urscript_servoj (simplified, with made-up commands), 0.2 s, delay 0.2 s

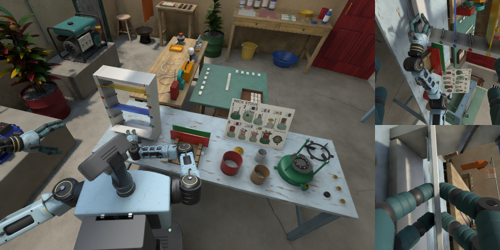R joints 66 5 -98 84 -13 -61 111, 585 133 115, 91 33 -25, 32 -16 94, 0, tips 18 -9 130, 19 6 130, -19 7 130, -19 -9 130. L joints 95 130 -47 129 -33 75 -19, 290 334 437, 65 -53 -55, 48 -27 84, 112, tips 19 66 131, 19 -66 131, -19 -66 131, -19 66 131. Torso joints 631. Base. Camera -252 -185 1098, 68 -5 -73, -4 -100 3
right: servoj([1.1589, 0.0877, -1.7151, 1.4639, -0.2258, -1.0662, 1.9378])
right: rq_move(255)
right: set_thumb([0.018, -0.009, 0.130])
right: set_index([0.019, 0.006, 0.130])
right: set_middle([-0.019, 0.007, 0.130])
right: set_ring([-0.019, -0.009, 0.130])
left: servoj([1.6657, 2.2671, -0.8196, 2.2598, -0.5745, 1.3173, -0.3383])
left: rq_move(0)
left: set_thumb([0.019, 0.066, 0.131])
left: set_index([0.019, -0.066, 0.131])
left: set_middle([-0.019, -0.066, 0.131])
left: set_ring([-0.019, 0.066, 0.131])
set_torso([0.631])
set_base([0.000, 0.000, 0.0000])

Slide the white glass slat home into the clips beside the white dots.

right: servoj([1.1571, 0.0187, -1.7212, 1.2066, -0.2270, -0.9275, 1.9816])
right: set_thumb([0.018, 0.011, 0.119])
right: set_index([0.019, -0.023, 0.109])
right: set_middle([-0.019, -0.024, 0.109])
right: set_ring([-0.019, 0.022, 0.110])
left: servoj([1.6658, 2.2668, -0.8179, 2.2594, -0.5735, 1.3183, -0.3375])
set_base([0.000, 0.000, -0.0005])
